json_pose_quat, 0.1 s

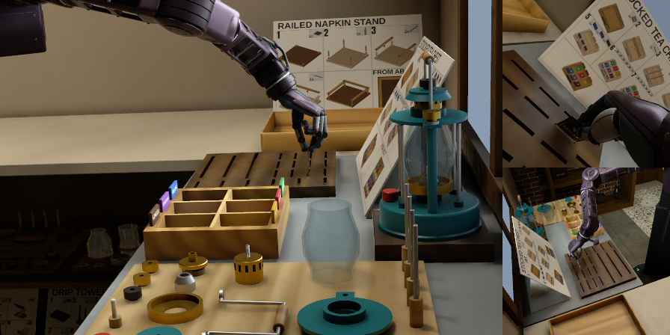R 535 -346 897, -8 -5 -100, 80 -60 -4, 1, tips 13 32 105, 20 45 106, 5 45 105, -8 34 55, -18 33 50. Base. Camera -390 -1686 1263, 49 84 -24, 85 -52 -6
{"arm": {"position": [0.535, -0.346, 0.897], "rotation": [0.004, 0.892, 0.449, -0.049], "gripper": 0.001, "thumb": [0.013, 0.032, 0.105], "index": [0.020, 0.045, 0.106], "middle": [0.005, 0.045, 0.105], "ring": [-0.008, 0.034, 0.055], "little": [-0.018, 0.033, 0.050]}, "base": [0.000, 0.000, 0.000]}

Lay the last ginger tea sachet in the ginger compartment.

{"arm": {"position": [0.536, -0.346, 0.898], "gripper": 0.000, "thumb": [0.014, 0.039, 0.102], "index": [0.019, 0.042, 0.104], "middle": [0.005, 0.044, 0.104], "ring": [-0.008, 0.034, 0.054], "little": [-0.018, 0.033, 0.049]}}
